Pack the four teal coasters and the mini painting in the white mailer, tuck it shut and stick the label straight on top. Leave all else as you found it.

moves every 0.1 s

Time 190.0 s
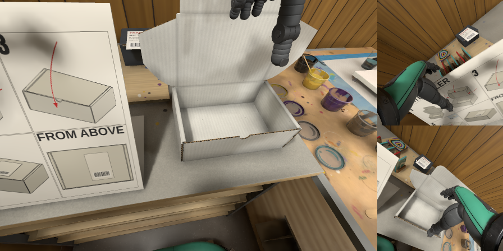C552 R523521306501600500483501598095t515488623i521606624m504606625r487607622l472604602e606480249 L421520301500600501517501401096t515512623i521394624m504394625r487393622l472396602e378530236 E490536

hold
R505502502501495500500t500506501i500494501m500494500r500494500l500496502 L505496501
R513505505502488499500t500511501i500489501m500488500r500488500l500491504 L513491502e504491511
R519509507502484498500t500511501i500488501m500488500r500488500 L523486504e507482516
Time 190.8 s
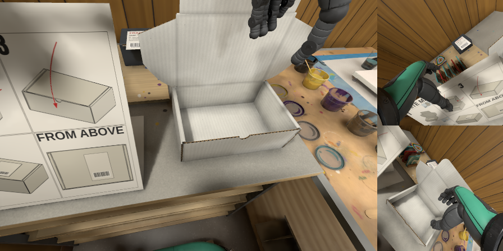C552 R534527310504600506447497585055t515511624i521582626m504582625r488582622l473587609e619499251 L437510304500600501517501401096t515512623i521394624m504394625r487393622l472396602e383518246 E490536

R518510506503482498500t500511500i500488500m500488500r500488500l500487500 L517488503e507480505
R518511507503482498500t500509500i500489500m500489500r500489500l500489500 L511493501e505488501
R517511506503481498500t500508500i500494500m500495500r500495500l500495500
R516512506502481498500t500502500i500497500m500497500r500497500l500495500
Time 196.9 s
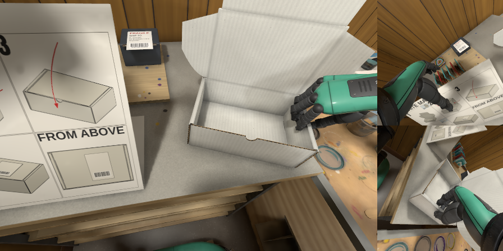C552 R568569306504597524402500518007t516534625i523556627m504556625r487555622l473550609e621565231 L441508304500600501517501401096t515512623i521394624m504394625r487393622l472396602e386512247 E490536

Rt500499500i500502500m500502500r500502500l500503500
Rt500499500i500502500m500503500r500503500l500503500
Rt500495499i500507499m500506500r500507500l500506500
Rt500492499i499512499m500510500r500509500l500515500
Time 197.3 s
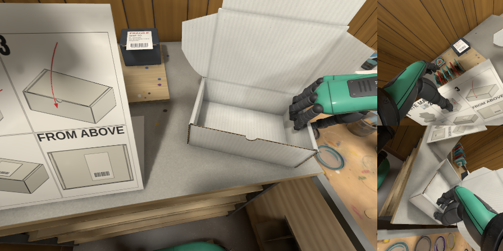C552 R568569306504597524402500518015t516531624i523561626m504561625r487561622l473556609e621565231 L441508304500600501517501401096t515512623i521394624m504394625r487393622l472396602e385512247 E490536

R500500500t500494500i499509499m500507500r500508500l500514500
Ri499504500l500510500
Rt499500500i499500500
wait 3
L500499500
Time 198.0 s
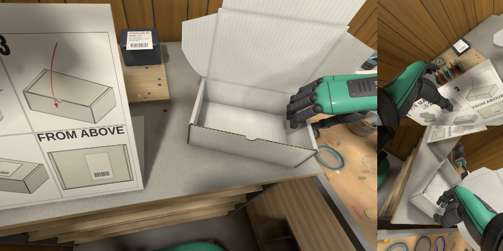C552 R568569306504597524402500518025t515527624i521567625m504566625r487567622l473569609e621565231 L441508304500600501517501401096t515512623i521394624m504394625r487393622l472396602e385512247 E490536

R500496500 L500496499
R500490499501500500500e500493501 L501490498501500500500e503497504
R500484499e498488500 L501484498e504492503
R500479499e498482499 L501479498e504485500
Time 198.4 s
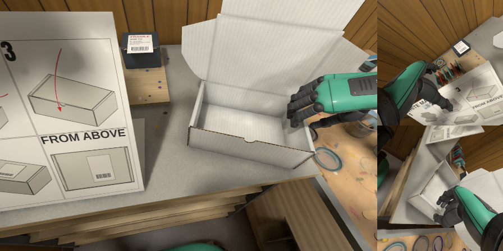C551 R568568308504597525402500518025t515527624i521567625m504566625r487567622l473569609e621566233 L441507305500600502517501401096t515512623i521394624m504394625r487393622l472396602e386514249 E490536

R500476499e499478500 L500476497e505481498
R500473499e500476501 L500473498e506479499
R500472500e500475501 L500472500e506478499
R500475500e501474499 L500474501e505478497
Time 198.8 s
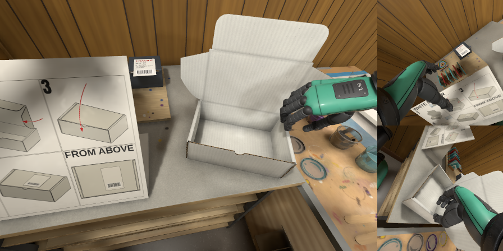C548 R567570314504597525402500518025t515527624i521567625m504566625r487567622l473569609e619569240 L439509310500600502517502402096t515512623i521394624m504394625r487393622l472396602e388518255 E490536

R500477500e501475498 L500477500e504479496
R500478500e500476497 L500479500e503480496
R500477500501500500500e500476497 L500479500e503480495
R500478500e500476497 L500478500e503479495
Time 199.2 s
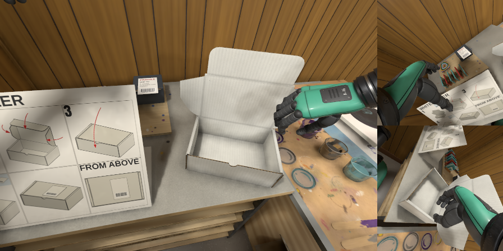C545 R565573320504597525402500517025t515527624i521567625m504566625r487567622l473569609e619570245 L438511316500600501517501402096t515512623i521394624m504394625r487393622l472396602e388521258 E490536

R500480500e500477497 L500479500e503480495
R500479500e500476498 L500479500e503480496
R500478500e500476498 L500479501e503480496
R500477500e500476499 L500478500e503480497
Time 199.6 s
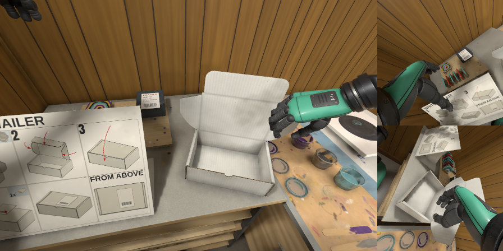C542 R565575324504597525401500517025t515527624i521567625m504566625r487567622l473569609e618572249 L437514321500600501517501402096t515512623i521394624m504394625r487393622l472396602e389524261 E490536

R500478500e500477499 L500479500e503481497
R500479500e500477499 L500479501e503481497
R500479500e500477499 L500479501e504481498
R500479500499500500500e500477500 L500479501e504482499
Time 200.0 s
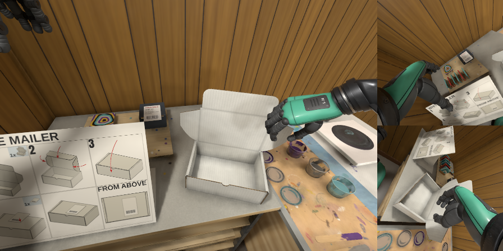C540 R564577328504597525401500517025t515527624i521567625m504566625r487567622l473569609e617572253 L436515325500600501518501402096t515512623i521394624m504394625r487393622l472396602e390526264 E490536

R500479500e500477500 L500479500e504482499
R500479500e500478499 L500480500e503482499
R500480500e499479499 L499481501e504483500
R500482500e499480498 L500483501e503485500
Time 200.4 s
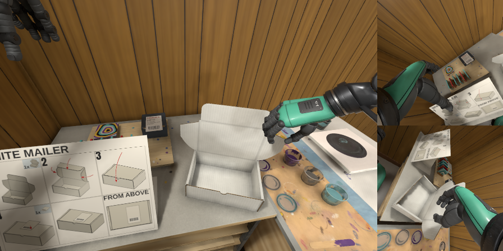C538 R563578332504597524401500517025t515527624i521567625m504566625r487567622l473569609e617573256 L436517328500600501518501402096t515512623i521394624m504394625r487393622l472396602e391528267 E490536

R500487501e498483497 L500487501e502487499
R500493501e498490498 L500493501e502494501
L500498501499500500500e503501503
hold
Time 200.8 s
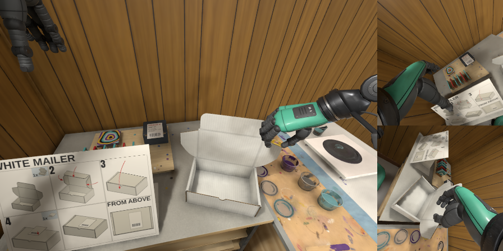C537 R563581334504597524401500517025t515527624i521567625m504566625r487567622l473569609e616575257 L435520331500600501518501402096t515512623i521394624m504394625r487393622l472396602e391532270 E490536

hold
hold
L500498499
B500500499
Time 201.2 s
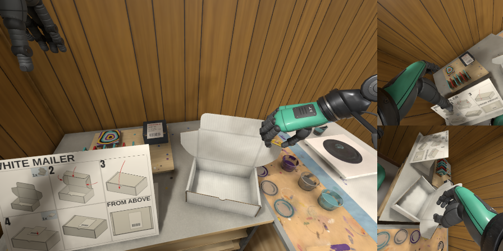C537 R563581334504597524401500517025t515527624i521567625m504566625r487567622l473569609e616575257 L435520331500600500518500402096t515512623i521394624m504394625r487393622l472396602e392532270 E490536

B499500492
B497501480
B495502467
B493502455
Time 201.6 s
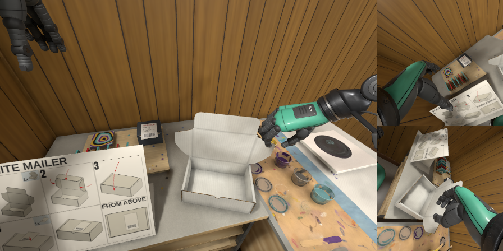C537 R563581334504597524401500517025t515527624i521567625m504566625r487567622l473569609e616574256 L435520331500600500518500402096t515512623i521394624m504394625r487393622l472396602e392532269 E490536

B492503445
B491504436
B490504429
B489504424
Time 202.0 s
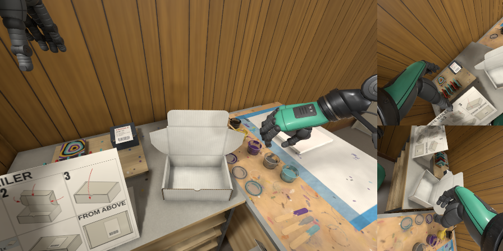C537 R563581334504597524401500517025t515527624i521567625m504566625r487567622l473569609e616575257 L435520331500600500518500402096t515512623i521394624m504394625r487393622l472396602e392532270 E490536

B489504421
B489504420
L500499499 B489504421
B489505425
